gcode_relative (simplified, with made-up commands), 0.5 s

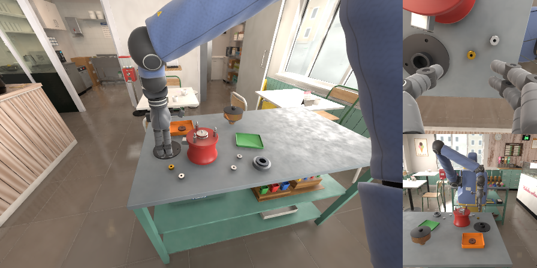R 589 78 977, 0 0 -100, -100 -4 0, 79, tips 0 -57 177, 15 44 178, -15 44 178. Camera 143 -13 1335, 82 -10 -57, -12 -99 0

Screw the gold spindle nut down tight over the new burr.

G91 G1 X-0.8 Y0.9 Z-72.4 A0.1 B0.4 C27.8 S40.7
M100 (thumb) 0.0 16.7 0.0
M100 (index) 0.0 -15.2 0.1
M100 (middle) 0.0 -16.2 0.1
